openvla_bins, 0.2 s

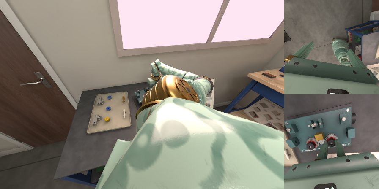R 97 -29 761, 0 73 68, 91 -28 30, 24. L -494 321 -104, -1 74 67, 27 -65 71, 110. Base. Head -74 42. Camera 591, 0 -74 -67

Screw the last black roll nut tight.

128 126 127 128 128 128 0 128 128 128 128 128 128 255 128 128 128 128 128
